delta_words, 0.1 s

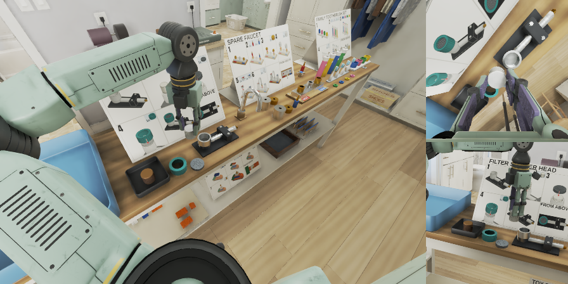R -76 372 422, 0 100 0, 98 0 -22, 36. Camera 1340, 0 73 69, 100 0 0

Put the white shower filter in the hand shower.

R right 29 up 1 away 13 cw 10 close 6
